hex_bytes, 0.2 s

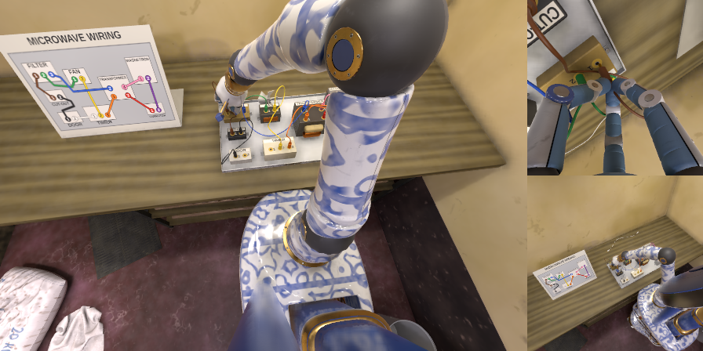R -127 527 510, -34 84 42, -53 -54 65, 1, tips 0 -14 146, 6 0 149, -5 0 149. Base. Head -7 66. Camera 1455, 0 91 41, 100 0 0

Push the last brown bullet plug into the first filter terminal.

7F77F980F800800800F8D800800800800800800800800800800800800800800
